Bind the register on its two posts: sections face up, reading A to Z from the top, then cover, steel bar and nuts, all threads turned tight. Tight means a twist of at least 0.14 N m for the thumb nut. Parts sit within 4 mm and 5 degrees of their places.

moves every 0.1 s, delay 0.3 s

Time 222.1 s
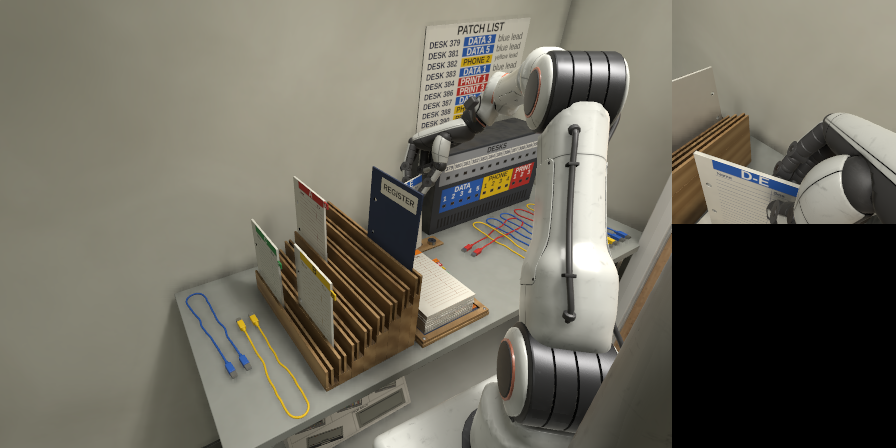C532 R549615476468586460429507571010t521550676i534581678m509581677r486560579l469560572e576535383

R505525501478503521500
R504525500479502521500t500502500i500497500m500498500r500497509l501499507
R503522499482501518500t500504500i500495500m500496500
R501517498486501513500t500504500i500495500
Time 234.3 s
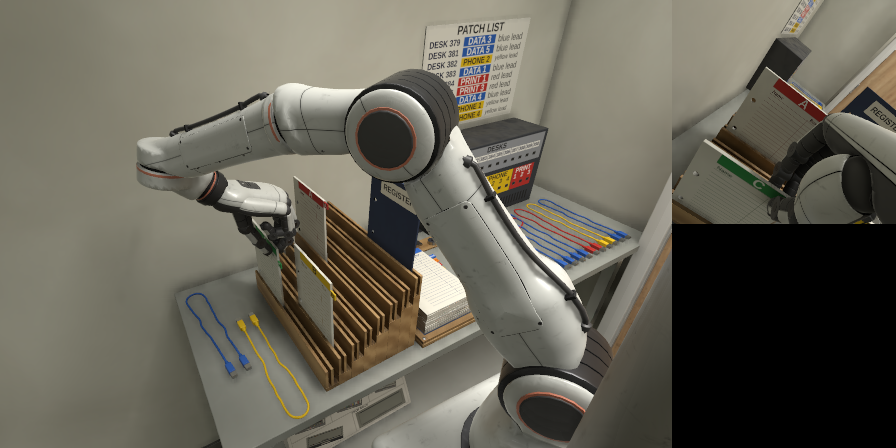C532 R462622426512599507585486551003t521555677i534579678m509579678r486557594l469555584e517534353

Rt503528489i498489495m499490494r500500496l501501496
Rt503529488i498487495m499488494r500500496
Ri497486494m499487493r500500496l501501496
R501499499501500500500m499487494r500500496
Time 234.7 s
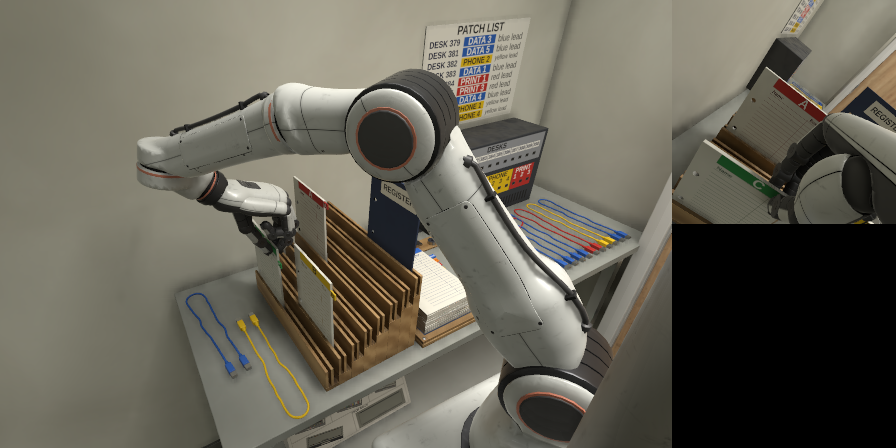C532 R462622426512599507585486551000t521557677i533578678m509578678r486557592l470556582e517534353

Rr500501496l501501497
Rr500501496l500501497
R502498500499500501500
R503492501498500504500r500501496l500501497
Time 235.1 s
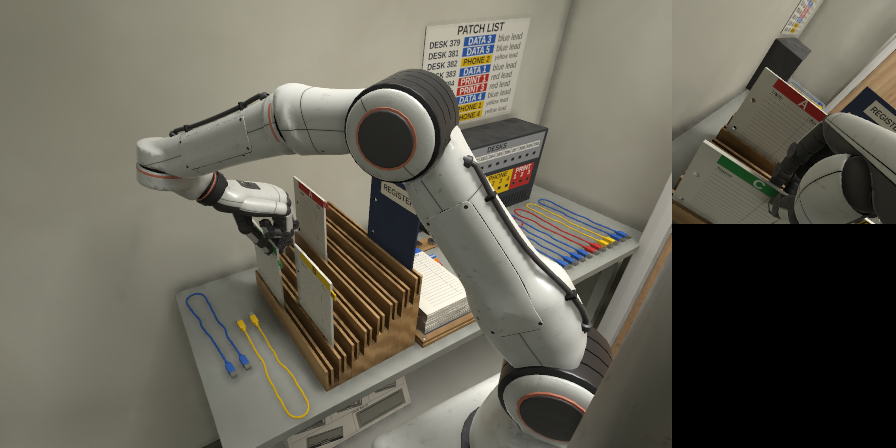C532 R462622426512599507585486551000t521557676i533577678m508578677r486557586l470557578e517534353

R504484502496500507500
R506470502497500506500
R506458502498500504500r499502498l500501499
R509446504498500505500
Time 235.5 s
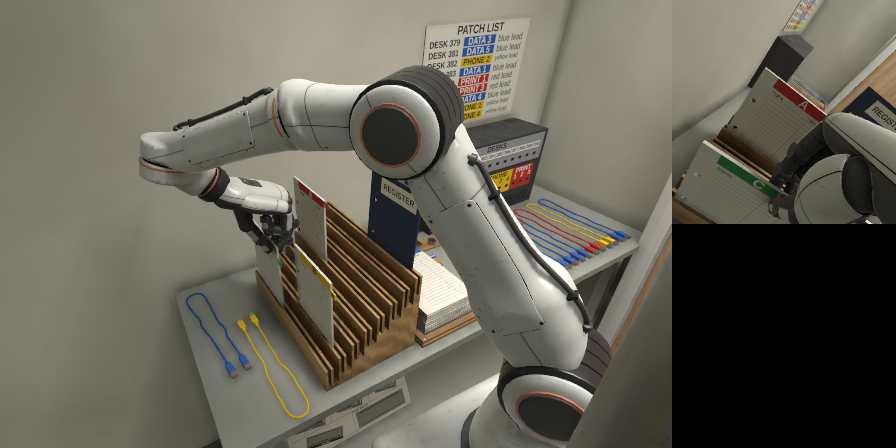C532 R462620426508600505585490551000t521557676i533577678m508578677r486558582l470558574e518533353

R515438508496500507500
R520434510495499508500
R521436511496498507500
R525439513497495505500
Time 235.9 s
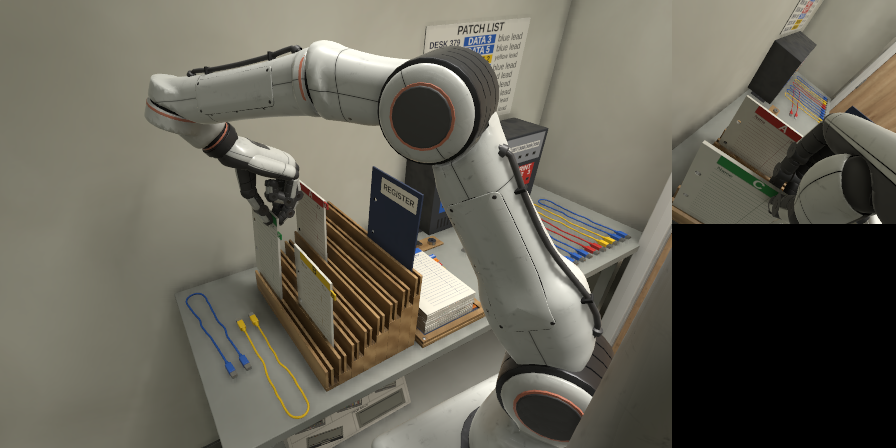C532 R465601428500600500586500552000t521557676i533577678m508578677r486560580l469560573e525528352

R530442517498491503500
R535443519500487501500
R537445521500485500500
R537447521500485500500
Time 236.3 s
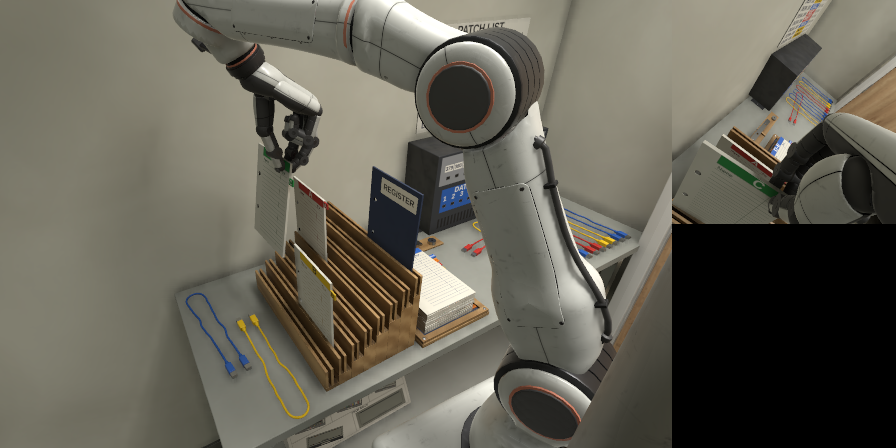C532 R474573433491599494582511556000t521557676i533577678m508577677r486560580l469560573e534524351

R538449522501485500500
R542453524502483500500
R546458527502479500500
R549471530502476500500
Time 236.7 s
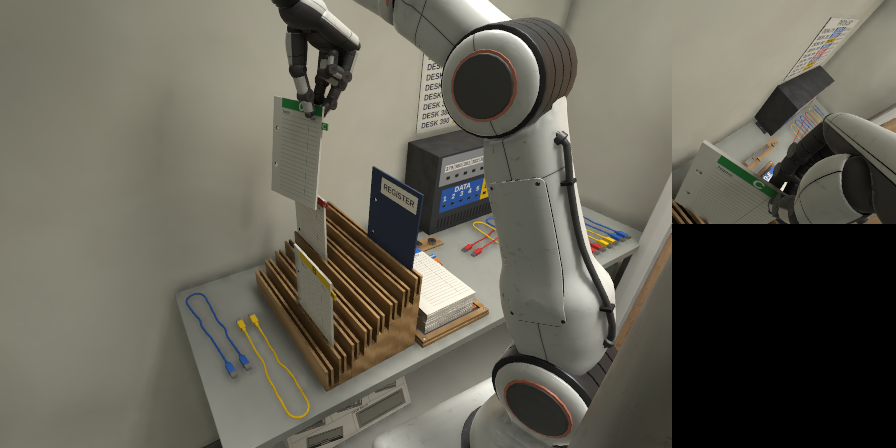C532 R490550443492599491568512573000t521557676i533577678m508577677r486560580l469560573e541522352

R551486533503473500500
R550506533504472500500
R545522530505473500500
R540536526505473501500
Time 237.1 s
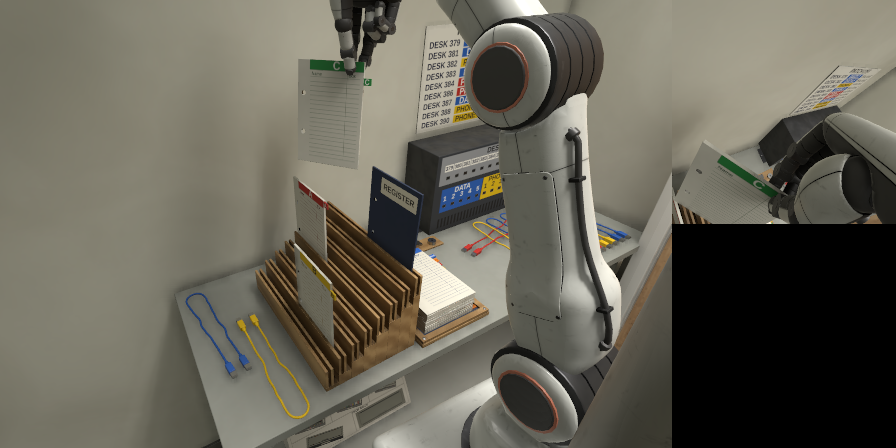C532 R509535456496599490540511591000t521557676i533577678m508577677r486560580l469560573e547521355

R538546523505472501500
R534554518504472501500
R529560513503472501500
R523562507502475502500
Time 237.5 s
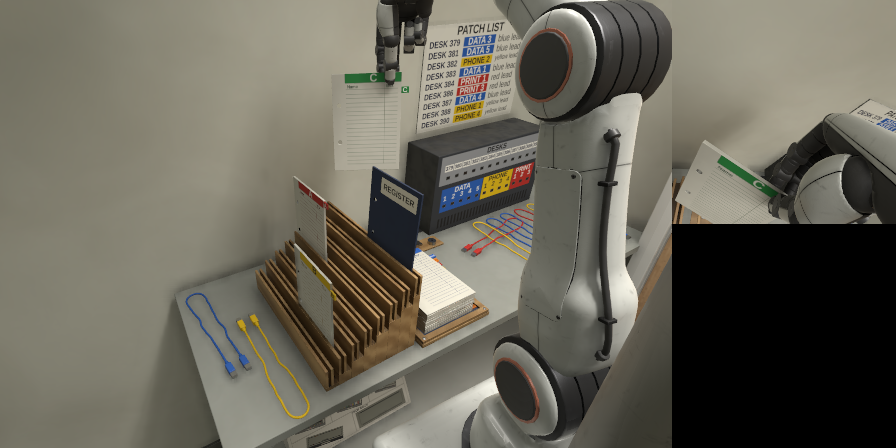C532 R528546470501600493498507600000t521557676i533577678m508577677r486560580l469560573e558518350

R519567503502476502500
R516565500501478502500
R514563498501479501500
R510555498501483501500
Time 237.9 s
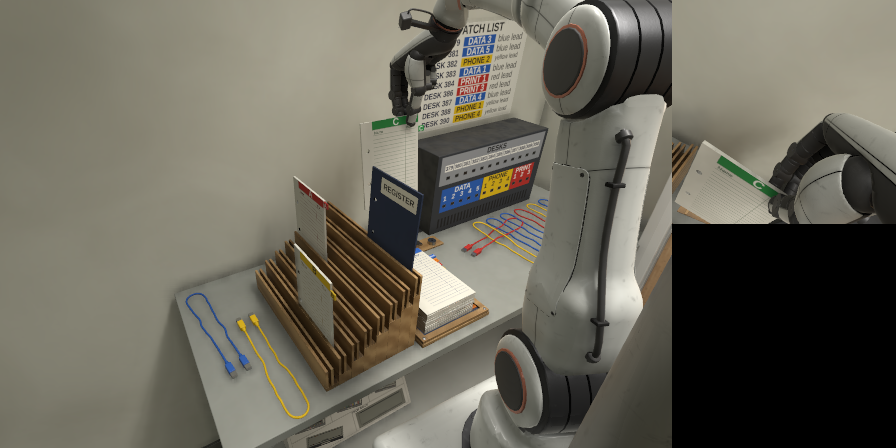C532 R540572476502600496457505590000t521557676i533577678m508577677r486560580l469560573e563518348

R507547498500488501500
R504535498500494501500
R502527498500497500500
R501514498
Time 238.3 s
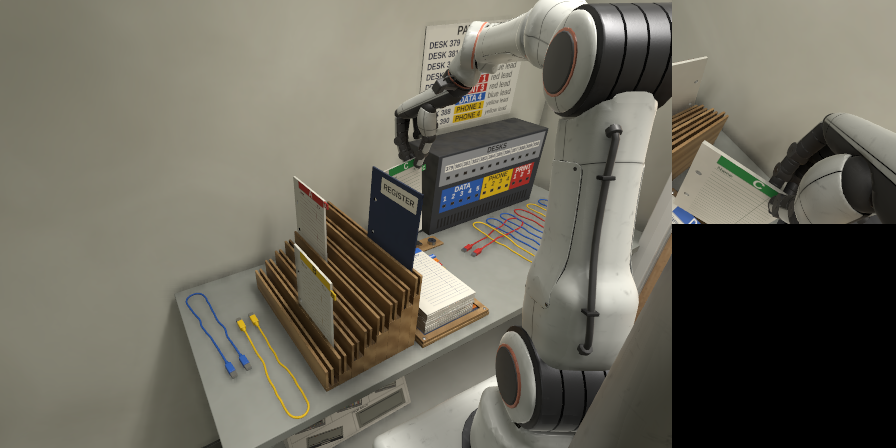C532 R546599476502600498432503573000t521557676i533577678m508577677r486560580l469560573e566520355

hold
hold
hold
R499502498t501517494i498492497m500492496
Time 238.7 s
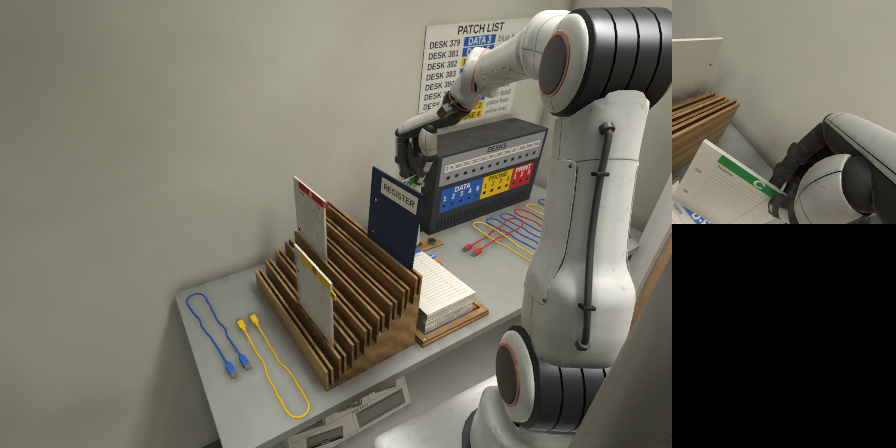C532 R547607476502600498430503571000t521557676i533577678m508577677r486560580l469560573e566520357

R500503499499500501500t500503499i500499499m500499499
R501505500494501505500t500499500i500501500m500501500
R503507501489501511500t500499500i500501500m500501500
R505511503484501516500t500499500i500502500m500502500
R507512504480502520500t500498500i500502500m500503500
R507514504478502522500t500497500i500504500m500504500
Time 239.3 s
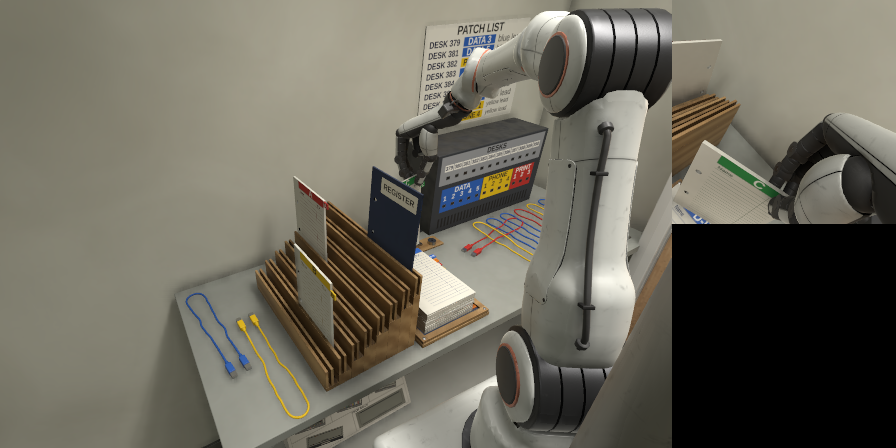C532 R547607476499600495430503572002t520555677i533578677m508579677r486560580l469560573e567521359

R507515504478502522500t500497500i500503500m500502500r500500501l500500501
R506517503478502522500t501497500i500501500r500498506l500499502
R506520502477503522500l500499502
R506522502478502522500r500499506l502497504
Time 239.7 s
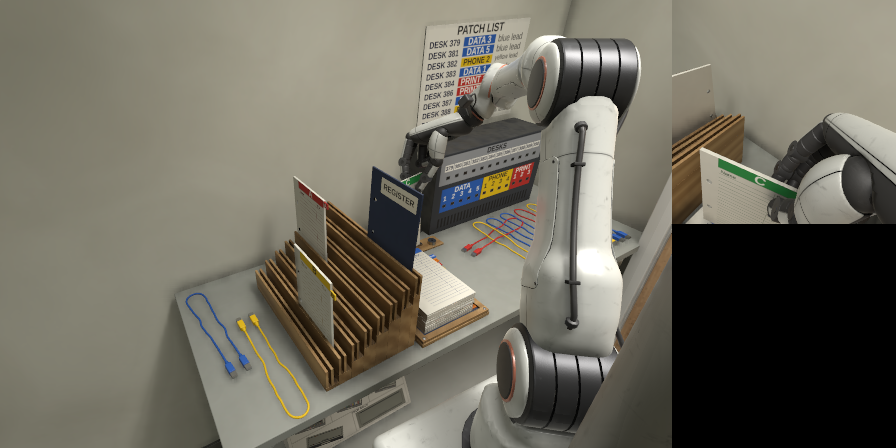C532 R548613477470589465431505572009t520552677i533582678m509583677r486560580l469560573e576535383

R505523501479502522500l501497504
R504525500478502522500l501498503
R503526500478502522500t500503500i500499501m500498501r500499506l501499507
R503522499482501518500t500506500i500496501m500496501r500499506
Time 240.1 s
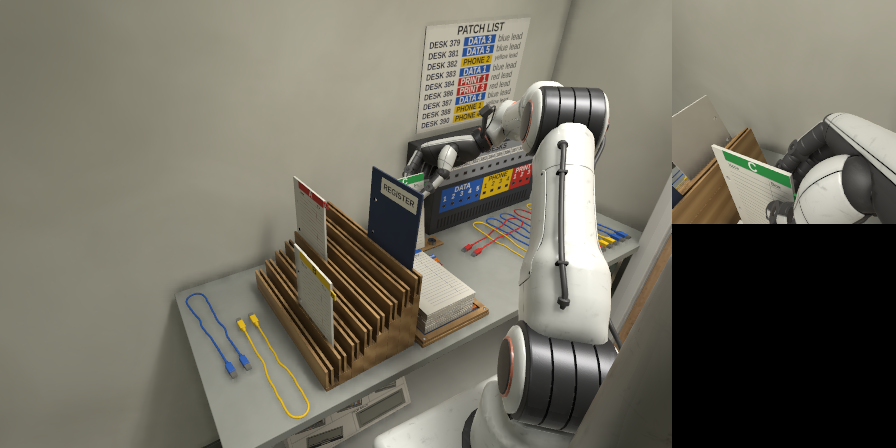C532 R549619477448564443431507572011t521550677i533582678m509583677r486558586l469558576e583550396

R502516498487501513500i500495500m500495500
R500507498493501507500t500501500i500498500m500494500
Ri500499499m500495500
Rt500507498i499494498m500499499
